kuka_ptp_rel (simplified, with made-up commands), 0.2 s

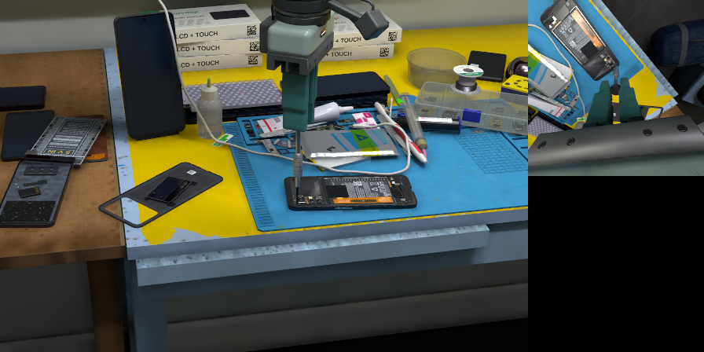R joints 18 70 29 54 -31 63 -139, 645 -104 132, 0 0 -100, -54 -84 0, 15. Camera 412 -1023 584, 18 85 -49, 98 -20 1

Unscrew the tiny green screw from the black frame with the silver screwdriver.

PTP_REL {A1 0.42, A2 -1.57, A3 0.09, A4 2.20, A5 0.13, A6 -0.45, A7 0.55}
GRIP(7.7)
